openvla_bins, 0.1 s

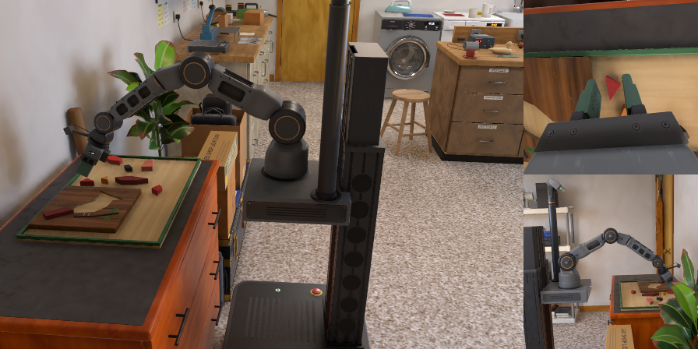R -581 -18 1692, -51 80 32, -7 -41 91, 35. Base. Camera 755, 1 -91 -41

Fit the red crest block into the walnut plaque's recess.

128 128 128 128 128 128 95 128 128 128
